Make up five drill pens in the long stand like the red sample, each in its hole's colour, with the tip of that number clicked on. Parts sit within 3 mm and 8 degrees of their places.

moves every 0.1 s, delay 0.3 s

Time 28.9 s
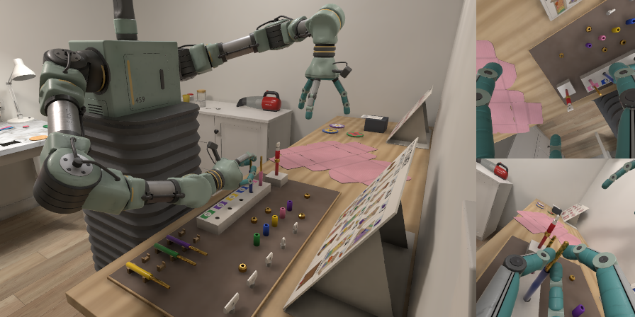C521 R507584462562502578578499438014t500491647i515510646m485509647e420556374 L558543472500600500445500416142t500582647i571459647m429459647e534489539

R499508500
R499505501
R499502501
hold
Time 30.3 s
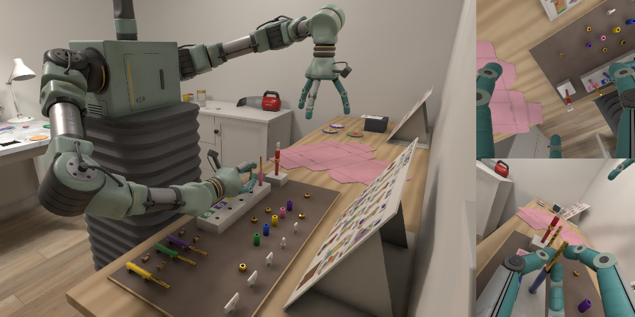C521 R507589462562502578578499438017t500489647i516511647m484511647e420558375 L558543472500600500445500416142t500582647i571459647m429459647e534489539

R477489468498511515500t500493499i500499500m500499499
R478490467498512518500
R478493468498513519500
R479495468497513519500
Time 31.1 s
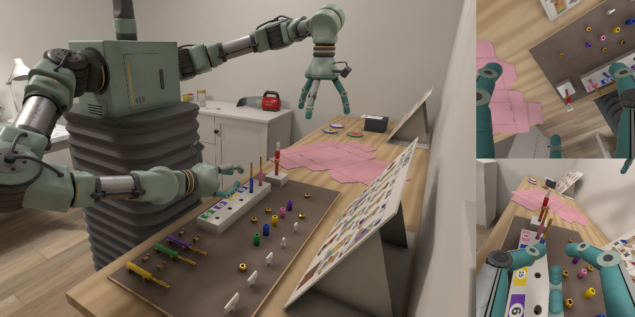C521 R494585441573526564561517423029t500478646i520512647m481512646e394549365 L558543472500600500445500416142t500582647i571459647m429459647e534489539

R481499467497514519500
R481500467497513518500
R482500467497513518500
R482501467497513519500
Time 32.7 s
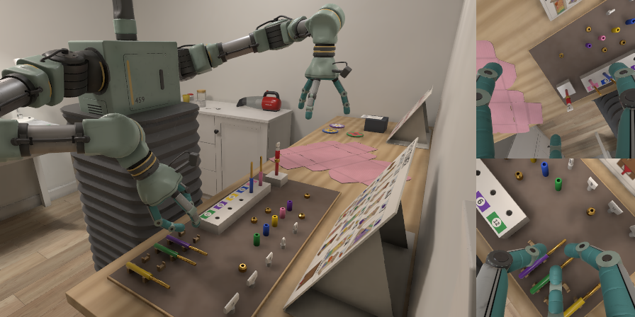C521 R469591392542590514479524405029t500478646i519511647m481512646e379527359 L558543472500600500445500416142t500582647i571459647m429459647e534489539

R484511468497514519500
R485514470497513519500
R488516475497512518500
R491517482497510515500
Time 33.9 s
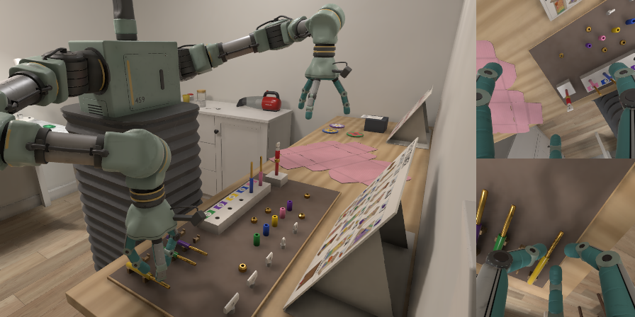C521 R458601370500600500444500417029t500478646i519511647m481512646e390526358 L558543472500600500445500416142t500582647i571459647m429459647e534489539

hold
R500499501
hold
hold
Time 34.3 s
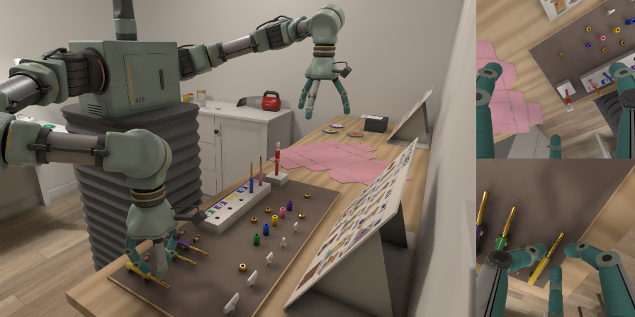C521 R458601371500600500445500417029t500478646i519511647m481512646e390526358 L558543472500600500445500416142t500582647i571459647m429459647e534489539

R499509501
R498519502500499500500
R498524502
R498520501499499500500
R499512501
R499506501
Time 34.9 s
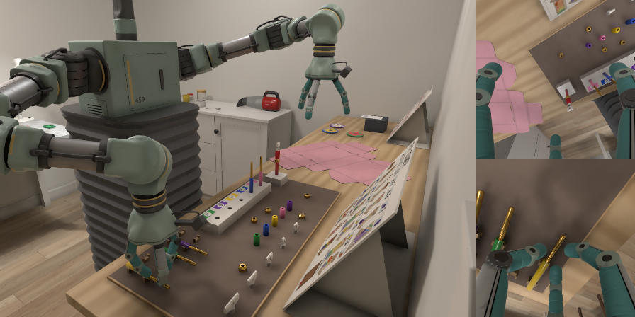C521 R458607371500600500445500416029t500478646i519511647m481512646e391528359 L558543472500600500445500416142t500582647i571459647m429459647e534489539

hold
hold
hold
Rt500504501i496498500m504497500
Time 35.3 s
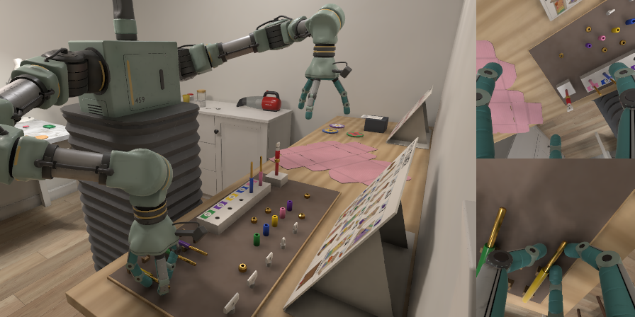C521 R458610371500600499445500416029t500478646i519511647m481512646e391530359 L558543472500600500445500416142t500582647i571459647m429459647e534489539

Rt500506500
Rt500506500
Rt500507499i498499500m502499500
Rt500507499
Rt500508499
Rt500508498
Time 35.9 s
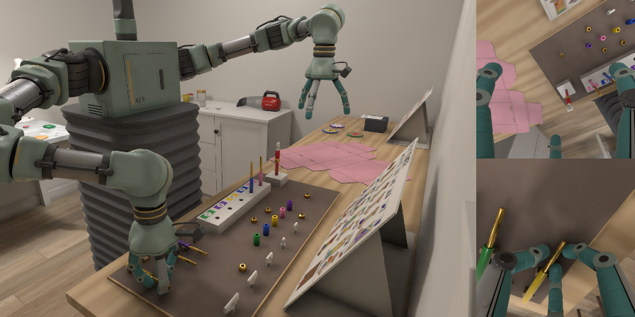C521 R458610371500600500445500416019t500484647i516509647m484509646e391530359 L558543472500600500445500416142t500582647i571459647m429459647e534489539

Rt500508498m501499500
Rt500508498i500497499m501498500
Rt500509497i500495498m501496499
Ri500493498m502495499
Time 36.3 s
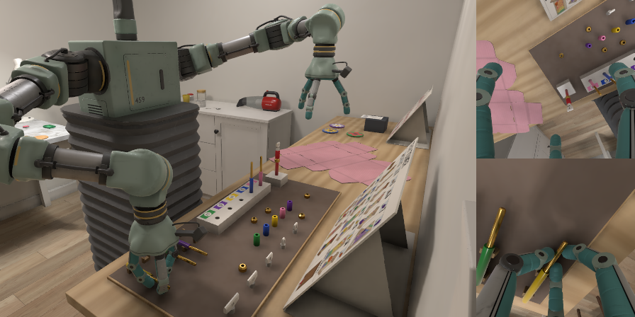C521 R458610371500600500445500416015t500490646i515510647m485510647e391530359 L558543472500600500445500416142t500582647i571459647m429459647e534489539

Ri499492498m502494498
Ri498491498m502492498
hold
hold
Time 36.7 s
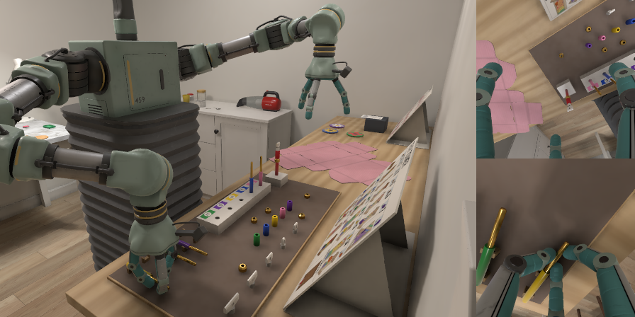C521 R458610371500600500445500416014t500492647i515511647m485510647e391530359 L558543472500600500445500416142t500582647i571459647m429459647e534489539

R499488501
R500478502500499498500
R502471506501495493500
R504472512502491487500
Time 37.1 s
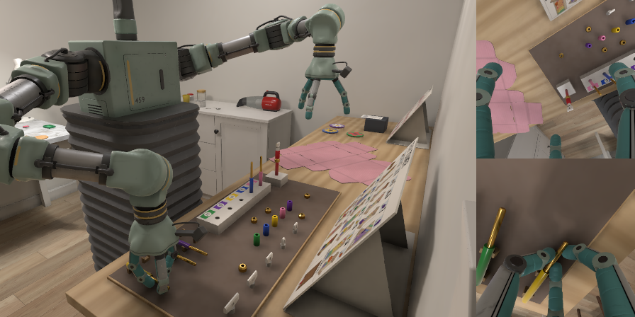C521 R458610371500600500445500416014t500491647i515509647m485509647e391530359 L558543472500600500445500416142t500582647i571459647m429459647e534489539

R506473518503488482500
R508474522503487480500
R511475526503487480500
R513476529503487480500
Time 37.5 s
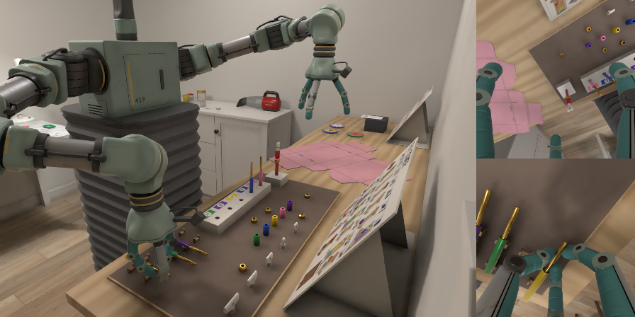C521 R459602373509600501451506413014t500491647i515509647m485509647e384527358 L558543472500600500445500416142t500582647i571459647m429459647e534489539

R515477532503487480500
R516478534503487480500e488500501
R517481536503487480500
R518483538503487480500
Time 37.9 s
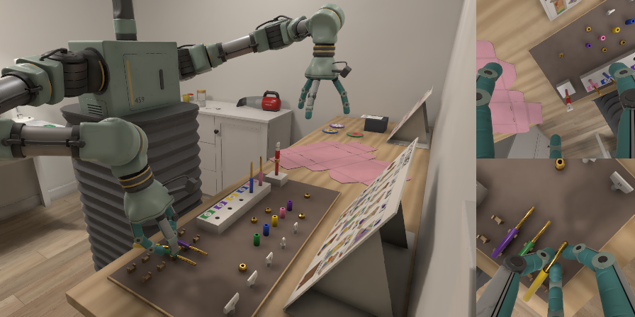C521 R464593382532594508468519407014t500491647i515509647m485509647e377527359 L558543472500600500445500416142t500582647i571459647m429459647e534489539

R519485540503487480500
R520486541503487480500
R520486542503487480500
R521487543502486480500
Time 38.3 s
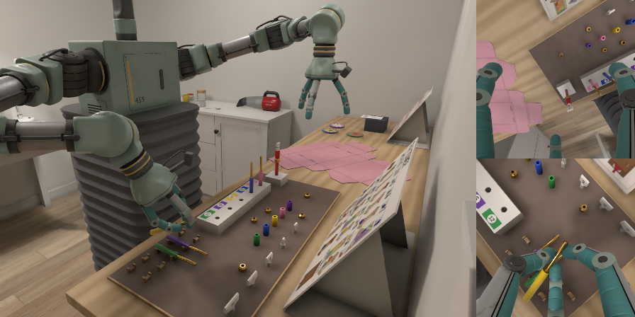C521 R470587394551584518489527404014t500491647i515509647m485509647e374528359 L558543472500600500445500416142t500582647i571459647m429459647e534489539

R521487543502486480500
R521488543503487480500
R521489542503487480500
R521490541503487480500e519522504
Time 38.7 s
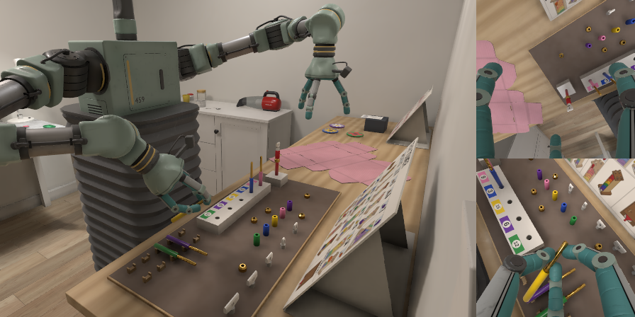C521 R478582409566569529511530405014t500491647i515509647m485509647e377534360 L558543472500600500445500416142t500582647i571459647m429459647e534489539

R520491540503487480500
R519491539503487480500
R519494538503487480500
R518496536503487479500
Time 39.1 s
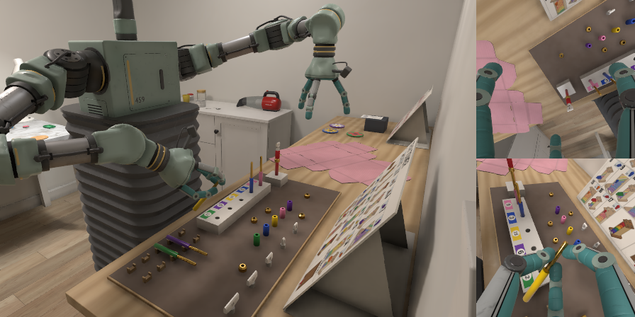C521 R486578423575551543533528410014t500491647i515509647m485509647e383541362 L558543472500600500445500416142t500582647i571459647m429459647e534489539

R517499533503487480500
R515501531503487480500
R515501527502487480500
R513503525502487480500
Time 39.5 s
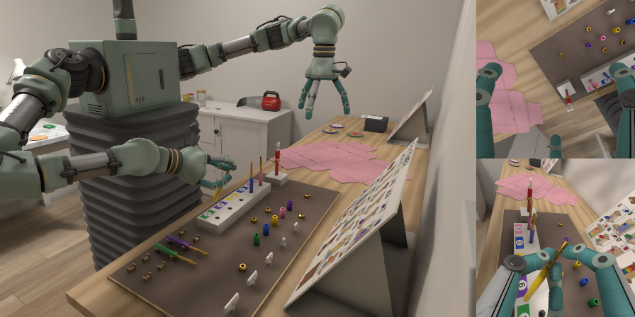C521 R493576436577531556552521417014t500491647i515509647m485509647e391550365 L558543472500600500445500416142t500582647i571459647m429459647e534489539

R511503520502487480500
R508504517503488482500
R504502511502491487500
hold
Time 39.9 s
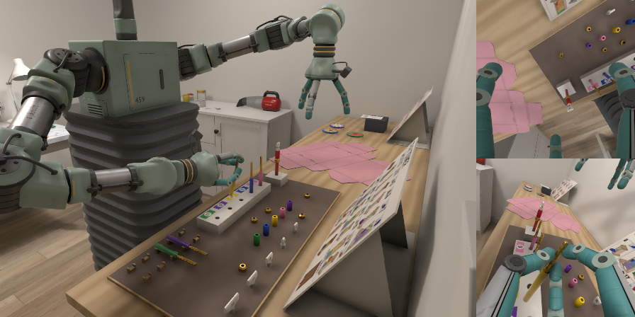C521 R498577446572511569568509427014t500491647i515509647m485509647e402550366 L558543472500600500445500416142t500582647i571459647m429459647e534489539

hold
R499499501
hold
R499500501
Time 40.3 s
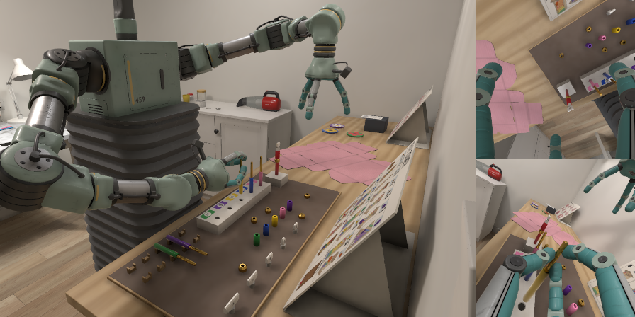C521 R500578450566500576576500434014t500491647i515509647m485509647e408550367 L558544472500600500445500416142t500582647i571459647m429459647e534489539

R499506500499500500500
R498512500499500499500
R498513500
R498510501
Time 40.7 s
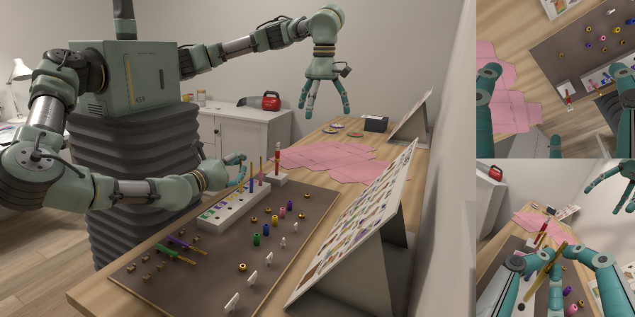C521 R500578450565500576576500435014t500491647i515509647m485509647e408550367 L558543472500600500445500416142t500582647i571459647m429459647e534489539

R499507500
R499507501
R499509501
R499511501
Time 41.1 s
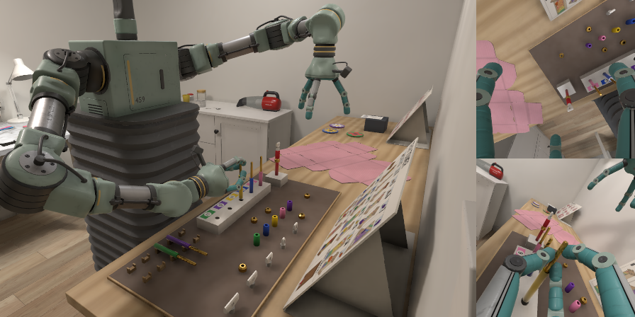C521 R499582449565500576576499435014t500491647i515509647m485509647e408552368 L558543472500600500445500416142t500582647i571459647m429459647e534489539

R499511500
R499510500
R500508501i500499500m500499499
R499505501
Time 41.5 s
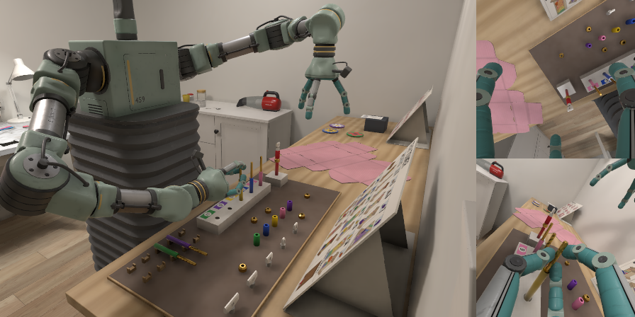C521 R499586449565500576576499435014t500491647i515509647m485509647e409554369 L558543472500600500445500416142t500582647i571459647m429459647e534489539

R499502501
Ri500495499m501496498
Ri500492498m501493498
Ri499492497m502491497
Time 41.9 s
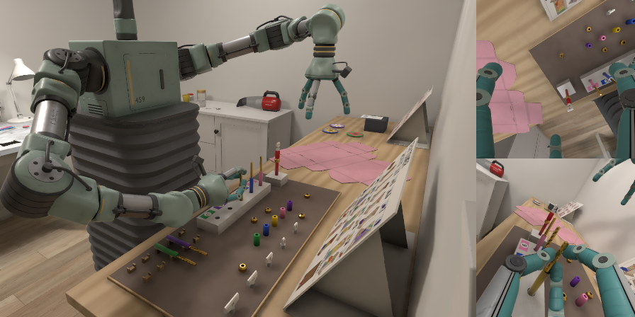C521 R499589449565500576576499435015t500492647i515511647m485511647e409556370 L558543472500600500445500416142t500582647i571459647m429459647e534489539

hold
hold
hold
hold
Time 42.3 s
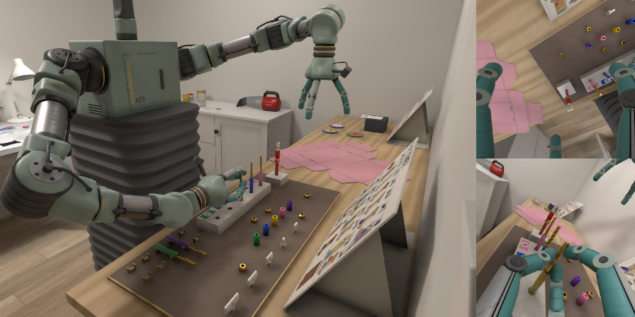C521 R499589449565500576576499435014t500492647i515510646m485510646e409556370 L558543472500600500445500416142t500582647i571459647m429459647e534489539

R498499500
hold
hold
hold
Rt500506497i500499500m500499500
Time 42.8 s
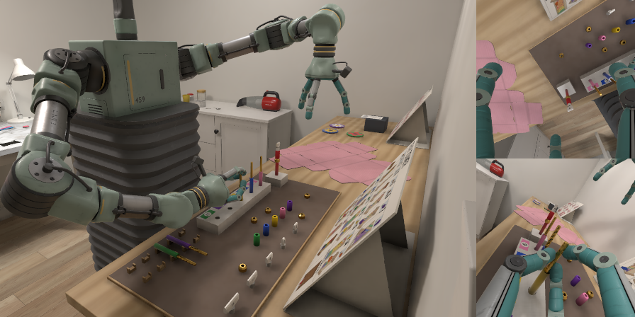C521 R499589449565500576576499435014t500492647i515510646m485510646e409556370 L558543472500600500445500416142t500582647i571459647m429459647e534489539

Rt500502499
Rt500499500i501500500m499500500
R498498499t500497500i502500500m498500500
R492497492t500497500i503501500m497501500
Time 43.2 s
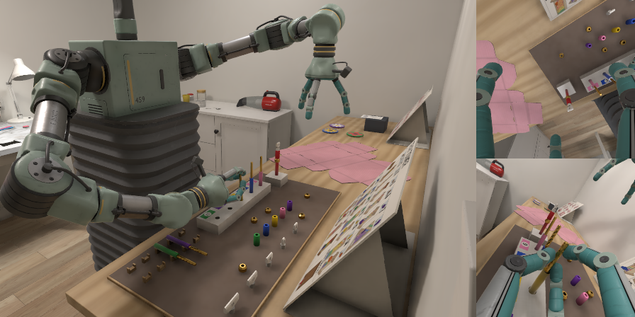C521 R499589449565500576576499435015t500492647i515511646m485511646e409556370 L558543472500600500445500416142t500582647i571459647m429459647e534489539

R485495485500500501500t500496500i504502500m496502500
R482493480499504506500t500488499i507503500m494503500
R482490480498508512500t500490499i504501500m496501500
R484489480498512517500i501499500m499499500
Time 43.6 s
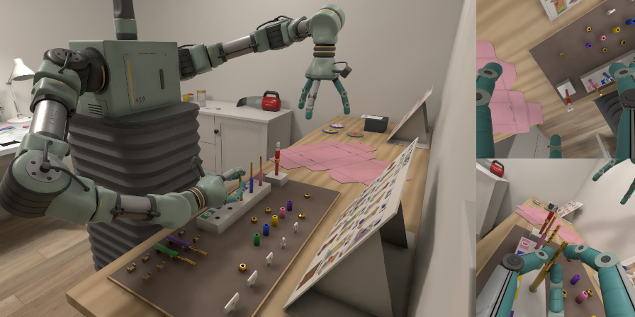C521 R497589447566500576576499434021t500488647i517512646m482512646e407554369 L558544472500600500445500416142t500582647i571459647m429459647e534489539

R486490481498513519500t500498500i498498500m502498500
R487493481498513520500
R488494481497513520500
R488496481497513520500
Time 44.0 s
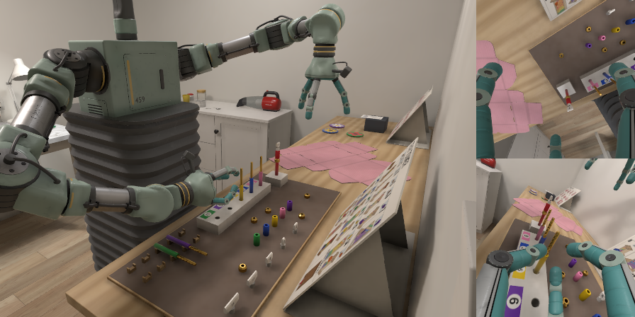C521 R492586439573513567566510426031t500478646i521512646m479512646e395549365 L558543472500600500445500416142t500582647i571459647m429459647e534489539

R488497480497513520500e476503502
R489499480497514520500e484499500
R489499480497514520500e491494498
R490500480498514520500
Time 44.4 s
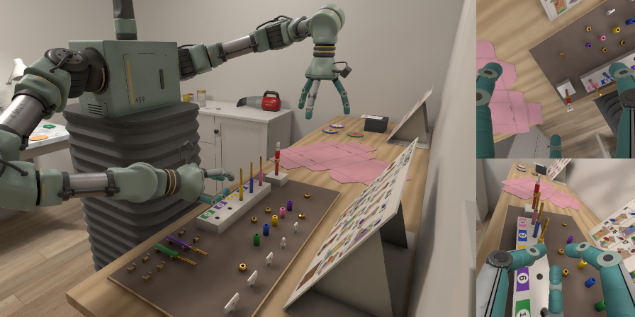C521 R488586432577534555550522416029t500478647i519511646m481511646e384549364 L558543472500600500445500416142t500582647i571459647m429459647e534489539

R491500479498514520500
R491501479498514520500
R491502480497513520500
R491502480497513520500
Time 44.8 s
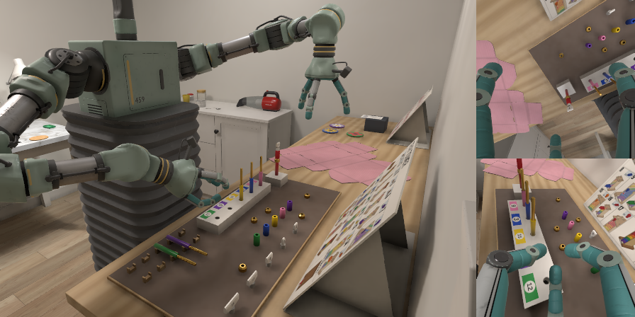C521 R484586423573556539527529408029t500478647i519511646m481511646e381547363 L558543472500600500445500416142t500582647i571459647m429459647e534489539

R492502480497513521500
R492503480497514521500
R492504480497514521500
R492505480497514520500
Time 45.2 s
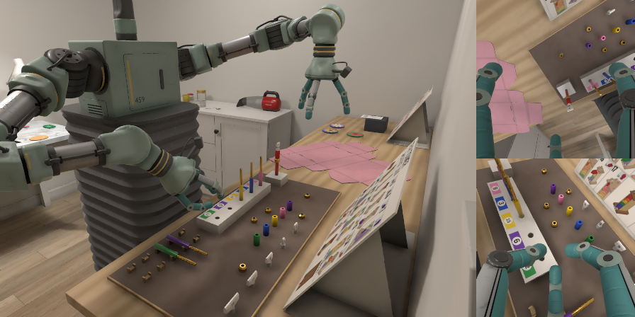C521 R481588415563573526505530405029t500478647i519511646m481511646e384542362 L558543472500600500445500416142t500582647i571459647m429459647e534489539

R492506480498513520500
R493507480498513520500
R493508481498514520500
R494509481497514520500
